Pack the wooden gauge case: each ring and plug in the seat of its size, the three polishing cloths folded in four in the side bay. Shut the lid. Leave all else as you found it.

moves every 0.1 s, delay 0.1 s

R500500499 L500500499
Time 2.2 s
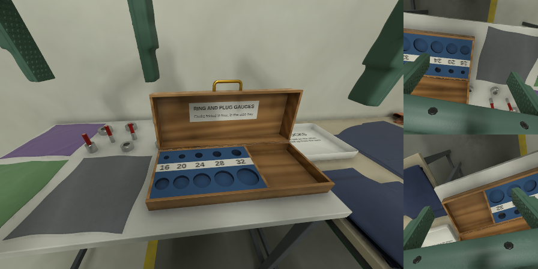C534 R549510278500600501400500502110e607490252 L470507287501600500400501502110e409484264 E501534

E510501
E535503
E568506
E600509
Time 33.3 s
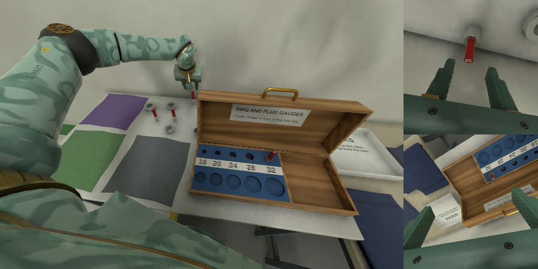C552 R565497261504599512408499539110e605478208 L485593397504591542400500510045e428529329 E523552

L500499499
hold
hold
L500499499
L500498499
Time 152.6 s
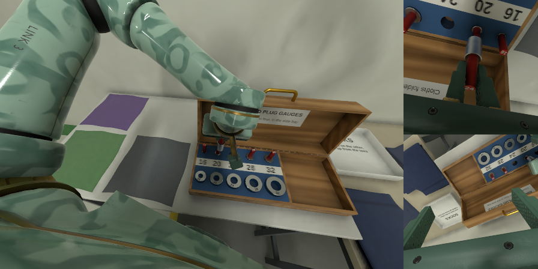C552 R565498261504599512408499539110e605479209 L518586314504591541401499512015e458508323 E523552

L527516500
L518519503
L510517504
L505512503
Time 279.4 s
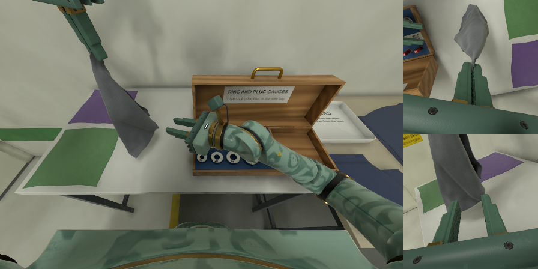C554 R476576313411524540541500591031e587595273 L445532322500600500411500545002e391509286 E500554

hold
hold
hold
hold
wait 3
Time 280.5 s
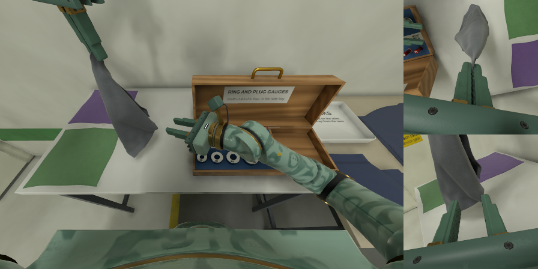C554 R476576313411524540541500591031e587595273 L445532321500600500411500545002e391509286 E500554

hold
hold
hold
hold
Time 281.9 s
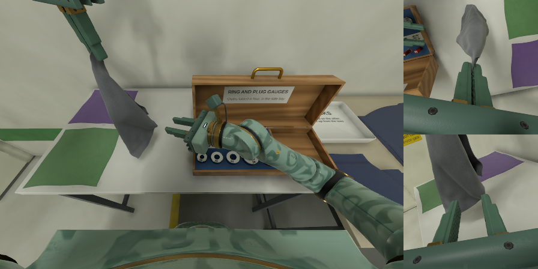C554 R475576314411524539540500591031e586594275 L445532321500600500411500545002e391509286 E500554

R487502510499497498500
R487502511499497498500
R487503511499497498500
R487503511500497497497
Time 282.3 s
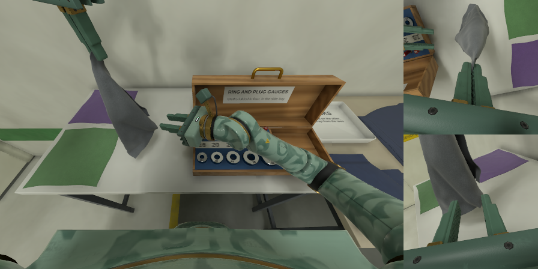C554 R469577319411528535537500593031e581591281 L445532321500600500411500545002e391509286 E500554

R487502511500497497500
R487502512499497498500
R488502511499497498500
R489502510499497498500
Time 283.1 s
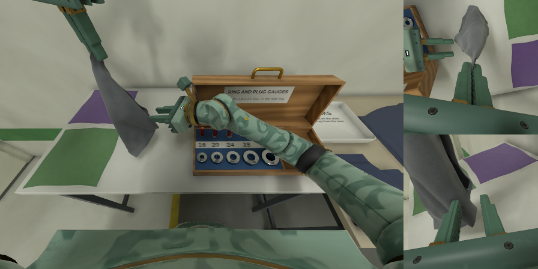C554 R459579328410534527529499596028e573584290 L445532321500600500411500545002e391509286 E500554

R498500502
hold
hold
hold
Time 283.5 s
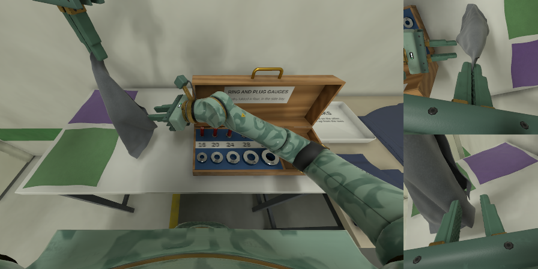C554 R458579329410534527529499596028e572584290 L445532321500600500411500545002e391509286 E500554

hold
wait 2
Re505490507
R500500499e511476515
R500499499500499500500e514466519
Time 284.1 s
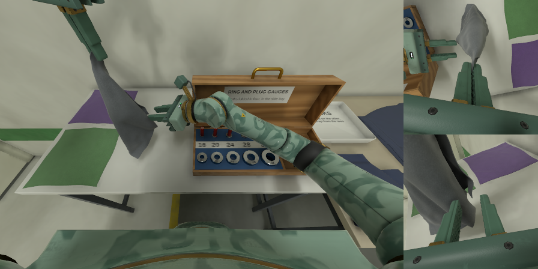C554 R458579329410534528529499596028e575579293 L445532321500600500411500545002e391509286 E500554

Re512463518
R501500499499500499500e509462517
Re507463515
Re504464513
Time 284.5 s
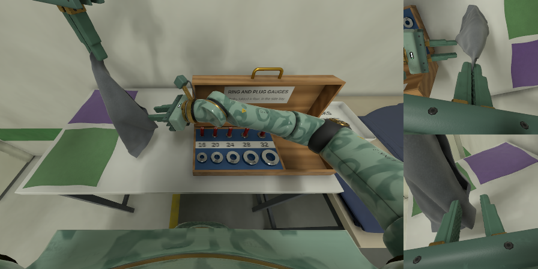C554 R458579329410534527529500596028e579564300 L445532321500600500411500545002e391509286 E500554

R500500499e502466510
Re500475507
hold
hold
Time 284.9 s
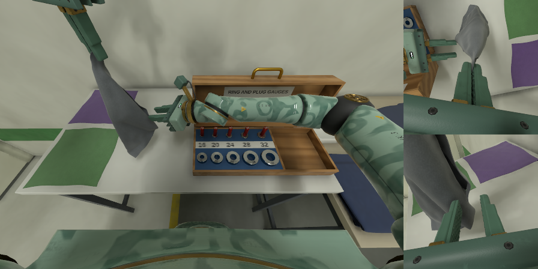C554 R458579329410534527529500596028e579555303 L445533322500600500411500545002e391509286 E500554

hold
hold
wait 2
R501500500
hold
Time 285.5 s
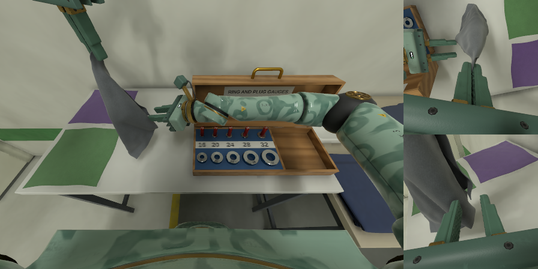C554 R458579329410534527529500596028e579555303 L445532321500600500411500545002e391509286 E500554

R500500500
R497500500
R495501501500499500497
R493502502
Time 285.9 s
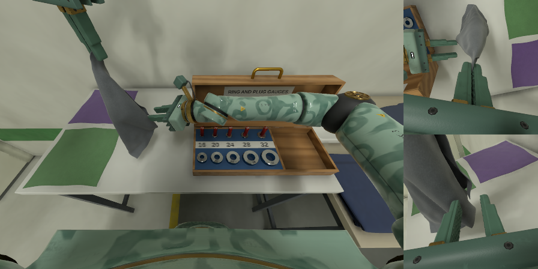C554 R457580329410535527529500596027e578554303 L445532321500600500411500545002e391509286 E500554

R491502502
R490503503
R490503503
R491503502
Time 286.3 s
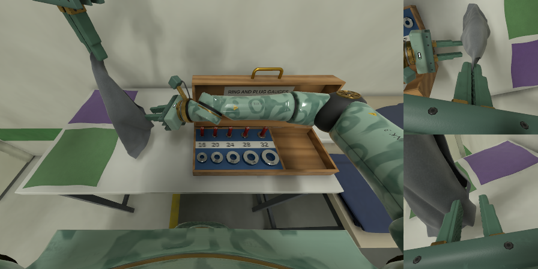C554 R453581331410535526528500596025e574555304 L445532321500600500411500545002e391509286 E500554

R493502502
R495501502
R497501501
R498500500
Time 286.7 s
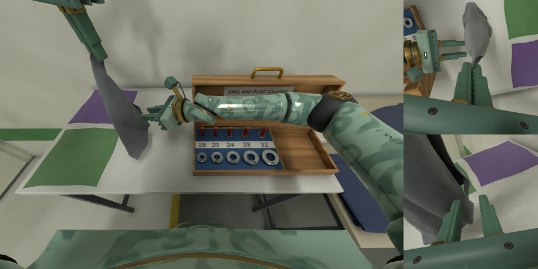C554 R451582331410535526528500596025e571556305 L445532321500600500411500545002e391509286 E500554

hold
hold
hold
hold
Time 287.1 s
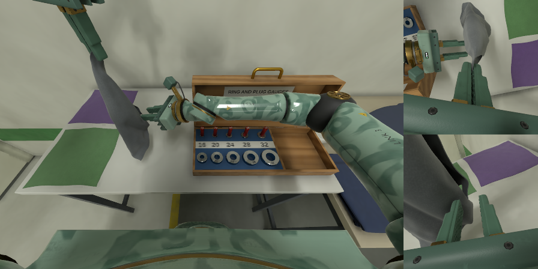C554 R451582331410535526528500596025e571556305 L445532321500600500411500545002e391509286 E500554

hold
hold
R502498499
R505497498
R508496497
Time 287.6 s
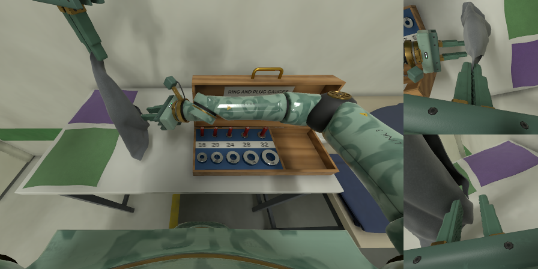C554 R452581331410535526528500596025e572555304 L445532321500600500411500545002e391509286 E500554

R510495497 L500500499500501500500
R511494497
R511494496 L500499499500501501500
R511494496 L500499500500502501500
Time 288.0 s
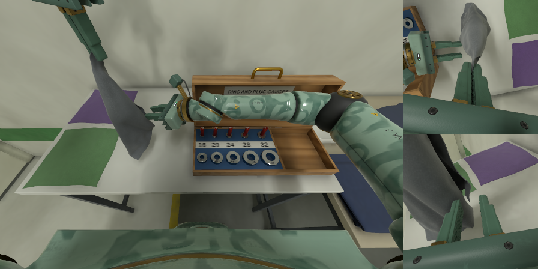C554 R456579330410535527528500596025e577554304 L445533321500600500411500546002e391509286 E500554

R511494496 L500499500500502500500
R509495496e509495499 L500500499500504500500
R507496496e507495499 L500500499500507500500
R505497496e505497499 L500499499500509500500
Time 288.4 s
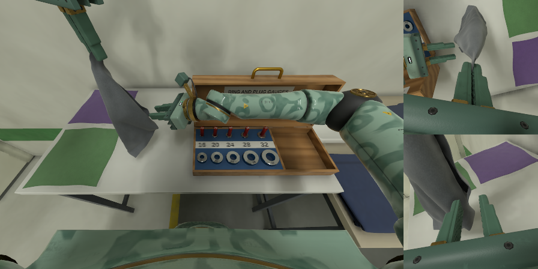C554 R460577328410534527528500596025e581553303 L445533321499600500415500552002e391508286 E500554

R504498496 L500499499500509500500
R503499496500500499500 L500499500500509500500
R502499497 L500499500500508500500
R502499496 L500500499500509500500
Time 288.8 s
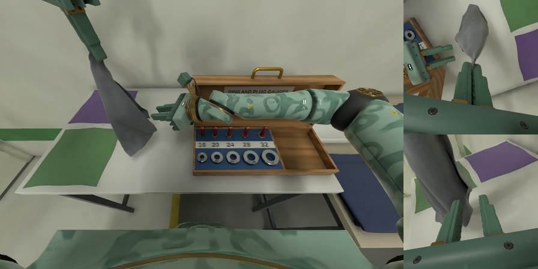C554 R461577327410535527528499596025e582552303 L445532322500600500422500563002e391508285 E500554

R502499496 L500500499500509500500
R501499496 L500499499500509500500
R501499496499500499500 L500499500500509500500
R501499496 L500500500500509500500
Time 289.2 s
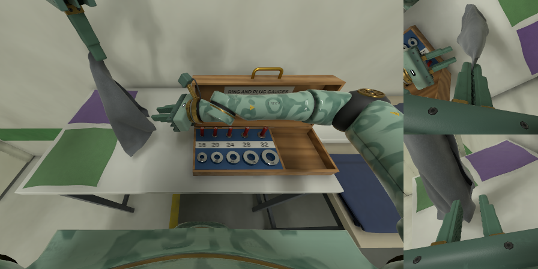C554 R462577325410536526528500596025e583552302 L445532322500600500431500573002e391507285 E500554

R502499496 L500500499500508500500
R502499496 L500499499500508500500
R502499496500500499500 L500499499500508500500
R501499496 L500499499500508500500
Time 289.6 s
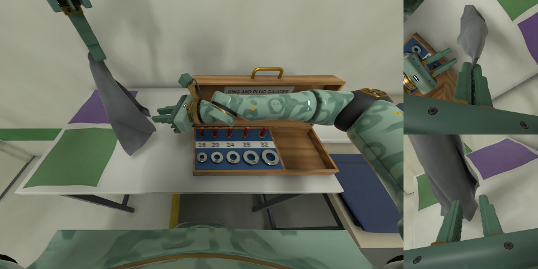C554 R463576324411537526528500596025e583552302 L445532321500600500441500580002e391507285 E500554

R501500496 L500499499500506500500
L500499500500504500500
L501500500500503500500
R500499499 L501500499500502500500
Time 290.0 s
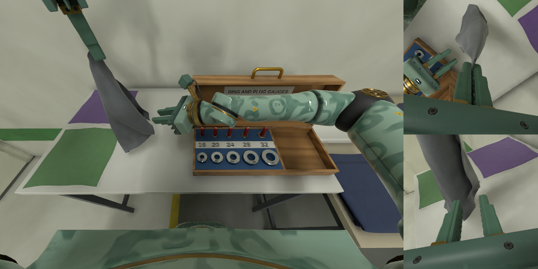C554 R463576323411537526528500596025e584552302 L445532322500600500446500584002e391506285 E500554

L500500499
hold
hold
hold
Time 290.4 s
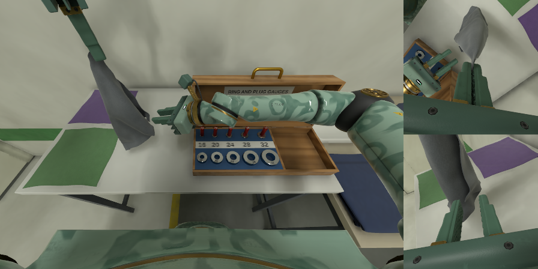C554 R463576323411537526528500596025e584552302 L445533321500600500447500585002e391506285 E500554

hold
hold
hold
hold
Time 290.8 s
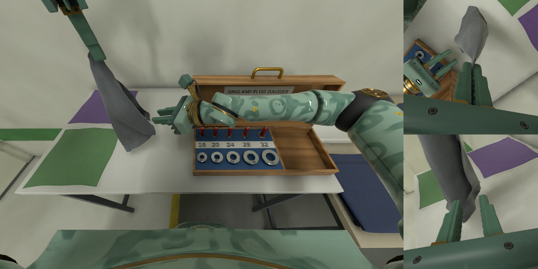C554 R463576323411537526528500596025e584552302 L445533321500600500447500585002e391506285 E500554

hold
hold
hold
hold
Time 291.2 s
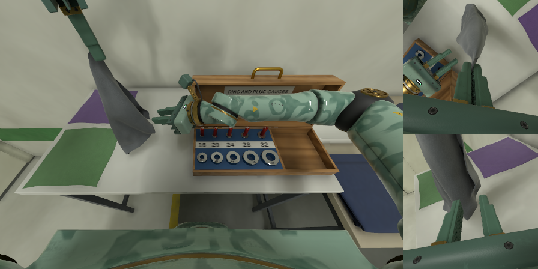C554 R463576323411537526528500596025e584552302 L445533321500600500447500585002e391506285 E500554

hold
hold
hold
hold
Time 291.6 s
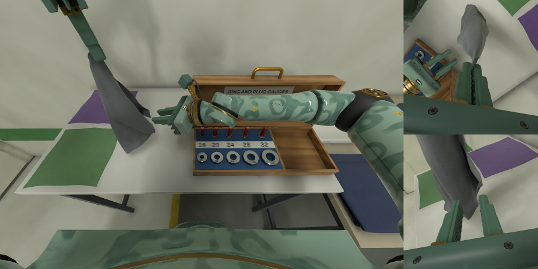C554 R463576323411537526528500596025e584552302 L445533321500600500447500585002e391506285 E500554

hold
hold
hold
hold
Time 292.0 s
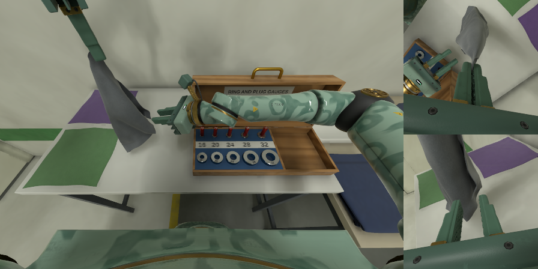C554 R463576323411537526528500596025e584552302 L445533321500600500447500585002e391506285 E500554

hold
hold
hold
hold
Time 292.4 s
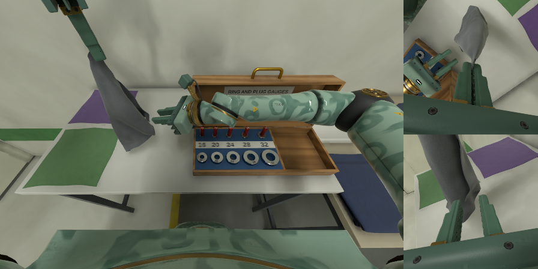C554 R463576323411537526528500596025e584552302 L445533321500600500447500585002e391506285 E500554

hold
hold
hold
hold
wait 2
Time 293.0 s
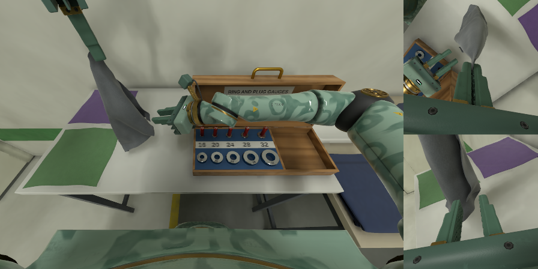C554 R463576323411537526528500596025e584552302 L445533321500600500447500585002e391506285 E500554

hold
hold
hold
hold
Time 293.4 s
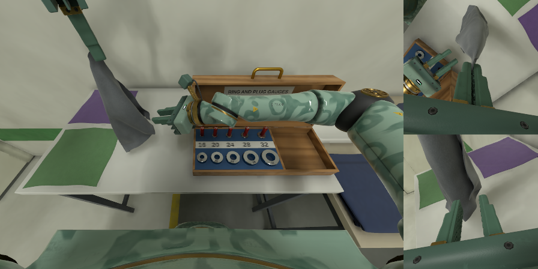C554 R463576323411537526528500596025e584552302 L445533321500600500447500585002e391506285 E500554

hold
hold
hold
hold
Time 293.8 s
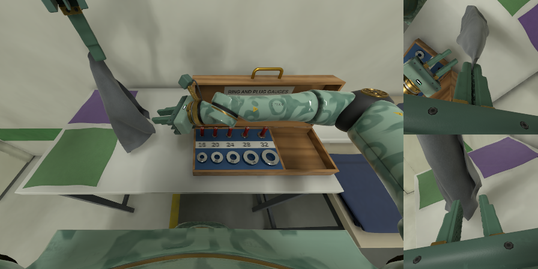C554 R463576323411537526528500596025e584552302 L445533321500600500447500585002e391506285 E500554

hold
hold
hold
hold
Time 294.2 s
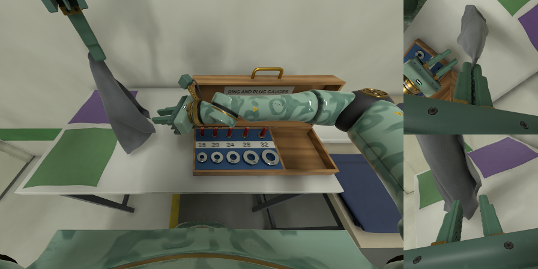C554 R463576323411537526528500596025e584552302 L445533321500600500447500585002e391506285 E500554

hold
hold
hold
hold
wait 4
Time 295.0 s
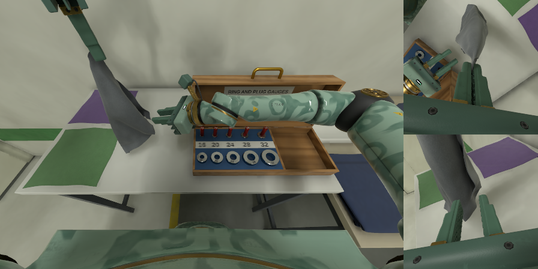C554 R463576323411537526528500596025e584552302 L445533321500600500447500585002e391506285 E500554

hold
hold
hold
hold
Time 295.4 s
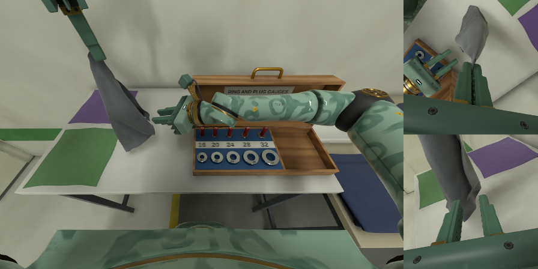C554 R463576323411537526528500596025e584552302 L445533321500600500447500585002e391506285 E500554

hold
hold
hold
hold
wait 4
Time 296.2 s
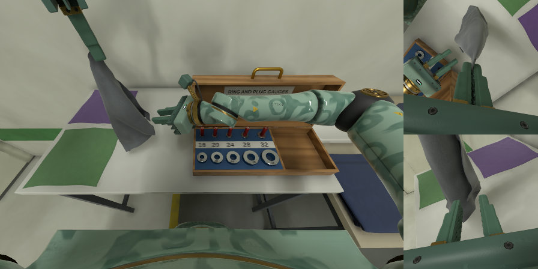C554 R463576323411537526528500596025e584552302 L445533321500600500447500585002e391506285 E500554

hold
hold
hold
hold
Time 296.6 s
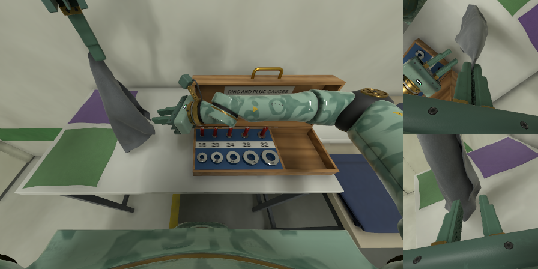C554 R463576323411537526528500596025e584552302 L445533321500600500447500585002e391506285 E500554

hold
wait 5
R499500501
R497501502500500500497
R495502503
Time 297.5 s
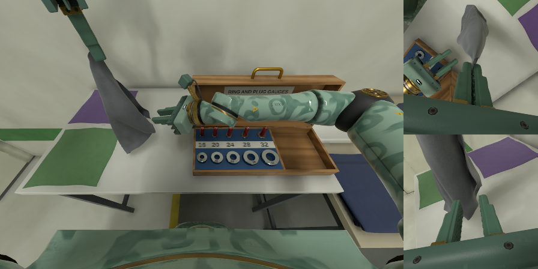C554 R463577323411537526528500596025e583552302 L445533321500600500447500585002e391506285 E500554

R493502503
R492503504
R492503505500500500497
R492503505
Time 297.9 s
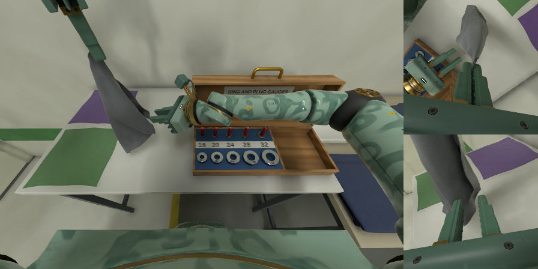C554 R460578325411537526528500596019e580553303 L445533321500600500447500585002e391506285 E500554

R491503504
R491503503
R491503502
R491503503e491500502
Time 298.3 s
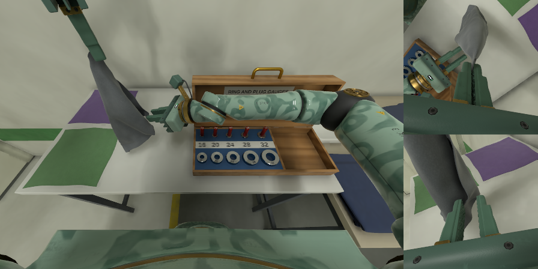C554 R456579327411537526528500596019e576554304 L445533321500600500447500585002e391506284 E500554

R491503502e491500502
R493503502e492501501
R494503501e494502501
R496502500
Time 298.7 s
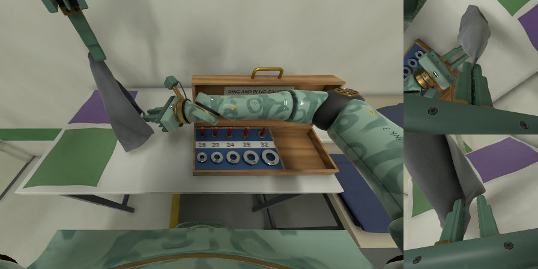C554 R452581328411537526528500596019e572554305 L445533322500600500447500585002e391506285 E500554

R497501500
hold
hold
hold
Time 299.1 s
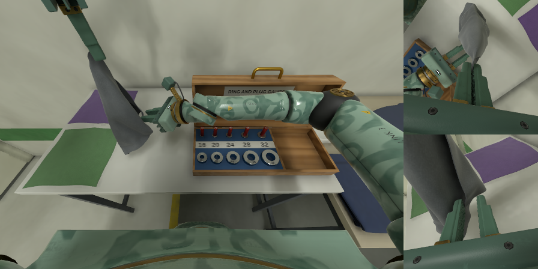C554 R451581328411537526528500596019e571554305 L445532321500600500447500585002e391506284 E500554

hold
hold
hold
hold
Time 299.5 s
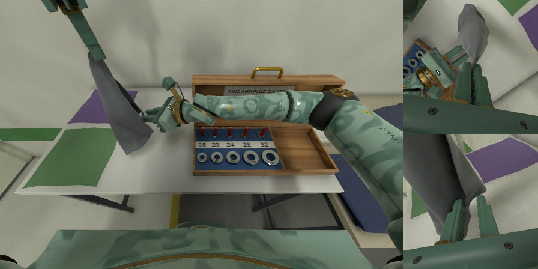C554 R451581328411537526528500596019e571554305 L445532321500600500447500585002e391506284 E500554

hold
hold
hold
hold
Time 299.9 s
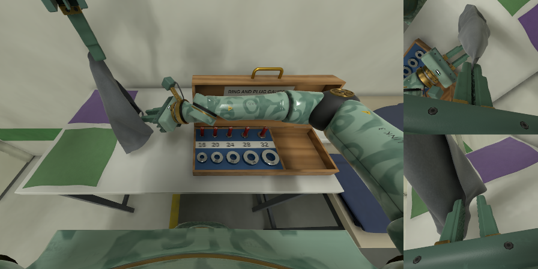C554 R451581328411537526528500596019e571554305 L445532321500600500447500585002e391506284 E500554

hold
hold
hold
hold
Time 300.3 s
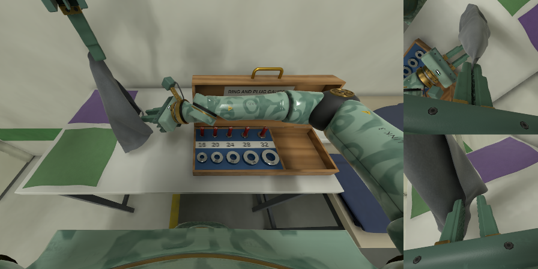C554 R451581328411537526528500596019e571554305 L445532321500600500447500585002e391506284 E500554

hold
R501499499
R503498498500500500503
R505497496500500500503
R507496496
R508497496
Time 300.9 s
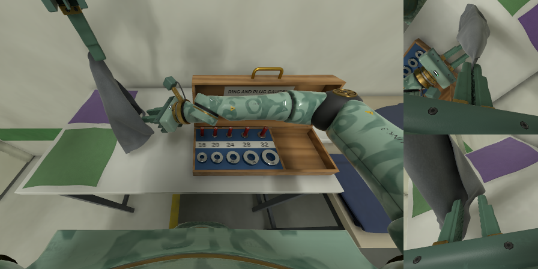C554 R453580327411537526528500596022e574554304 L445532321500600500447500585002e391506284 E500554

R507497495
R506497496
R505497496500500500503
R504497497
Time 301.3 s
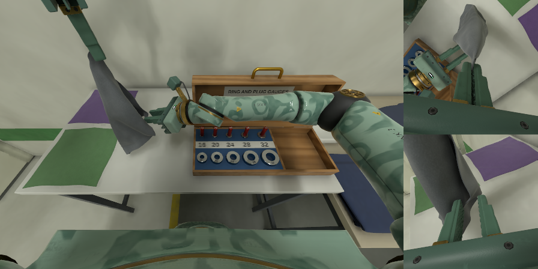C554 R456579326411537526528500596025e576554304 L445532321500600500447500585002e391506284 E500554

hold
R501499499
hold
hold
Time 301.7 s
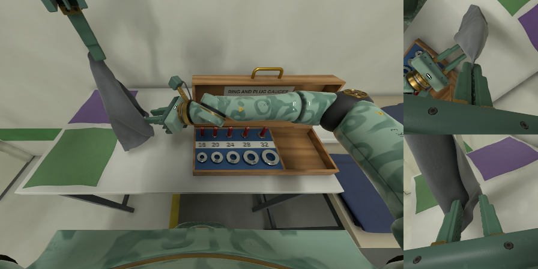C554 R456579325411537526528500596025e577554304 L445532321500600500447500585002e391506284 E500554

hold
hold
hold
hold
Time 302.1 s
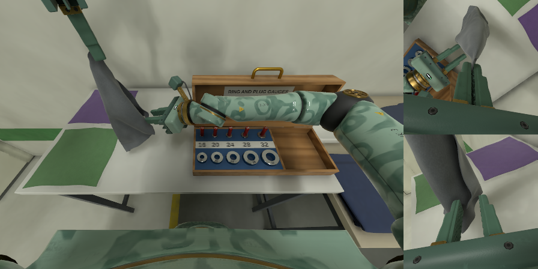C554 R457579325411537526528500596025e577554304 L445532321500600500447500585002e391506284 E500554

hold
hold
hold
hold
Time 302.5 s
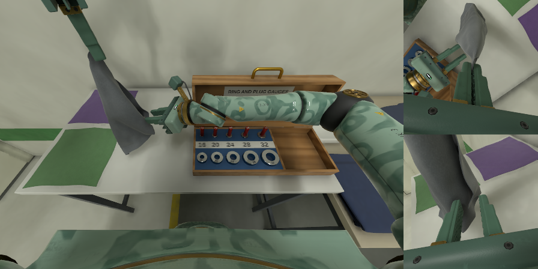C554 R456579325411537526528500596025e577554304 L445532321500600500447500585002e391506284 E500554

hold
hold
hold
hold
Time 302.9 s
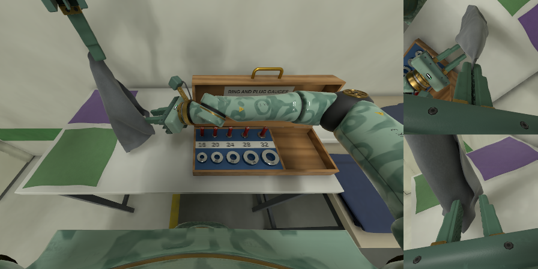C554 R456579325411537526528500596025e577554304 L445532321500600500447500585002e391506284 E500554

hold
hold
hold
hold
